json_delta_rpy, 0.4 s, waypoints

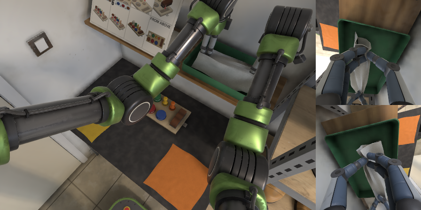R 768 -86 505, 4 0 -100, -99 11 -4, 0, tips 0 -12 143, 12 4 144, -12 2 145. L 767 100 504, 4 0 -100, 99 13 4, 0, tips 0 4 145, 12 -14 144, -12 -9 146. Base. Camera 210 -66 991, 43 30 -85, 59 -81 1

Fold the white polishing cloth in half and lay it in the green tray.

{"right": {"position": {"x": 19.1, "y": -0.5, "z": -11.9}, "rotation": {"roll": 0.0, "pitch": 0.3, "yaw": -0.3}, "thumb": {"thumb_x": 0.0, "thumb_y": 9.3, "thumb_z": -3.9}, "index": {"index_x": 0.0, "index_y": -5.3, "index_z": -2.7}, "middle": {"middle_x": 0.0, "middle_y": -10.0, "middle_z": -5.0}}, "left": {"position": {"x": 18.9, "y": 0.3, "z": -11.5}, "rotation": {"roll": 0.0, "pitch": 0.1, "yaw": 0.0}, "thumb": {"thumb_x": 0.0, "thumb_y": -14.5, "thumb_z": -7.8}, "index": {"index_x": 0.0, "index_y": 6.5, "index_z": -2.2}, "middle": {"middle_x": 0.0, "middle_y": 13.4, "middle_z": -5.7}}, "base": {"forward": 0.0, "left": -0.1, "turn_left": 0.0}}
